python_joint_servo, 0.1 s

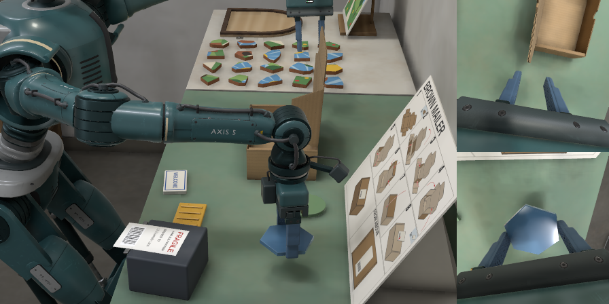R joints 106 50 -114 62 105 -84 -2, 558 -422 81, 1 0 -100, 20 -98 0, 82. L joints 102 35 -87 58 110 -92 -64, 596 223 194, 6 -34 -94, -100 -2 -5, 40. Torso joints 337. Base. Camera 564 -1488 814, -9 88 -47, 100 9 -1
right.servo_j([1.851, 0.866, -1.998, 1.087, 1.828, -1.464, -0.030])
right.gripper.move(0.082)
left.servo_j([1.777, 0.617, -1.515, 1.014, 1.921, -1.609, -1.109])
left.gripper.move(0.040)
torso.move(0.337)
base.move(0.000, 0.000, 0.000)

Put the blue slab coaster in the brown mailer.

right.servo_j([1.870, 0.864, -2.013, 1.090, 1.839, -1.470, -0.030])
right.gripper.move(0.071)
left.servo_j([1.778, 0.618, -1.515, 1.015, 1.921, -1.609, -1.108])
